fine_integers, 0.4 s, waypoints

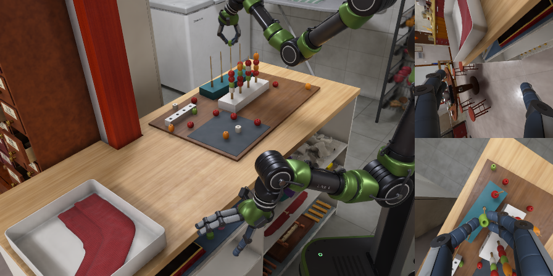R 512 -710 238, -4 -20 -98, -99 10 1, 12, tips 0 -15 145, 12 13 146, -12 14 146. L 593 352 103, 78 20 -60, -58 -15 -80, 126, tips 0 75 145, 12 -74 147, -12 -74 147. Base. Camera 581 1011 861, 3 -83 -56, -100 0 -6
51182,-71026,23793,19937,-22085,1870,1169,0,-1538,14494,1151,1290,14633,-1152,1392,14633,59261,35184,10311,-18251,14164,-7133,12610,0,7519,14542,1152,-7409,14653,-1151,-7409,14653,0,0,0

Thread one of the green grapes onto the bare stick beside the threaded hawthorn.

51118,-71038,22056,19974,-21937,1885,59,0,-933,14252,1152,754,14455,-1151,928,14460,59268,35187,10311,-18253,14266,-7142,12610,0,7519,14543,1152,-7410,14652,-1151,-7410,14652,47,30,-3
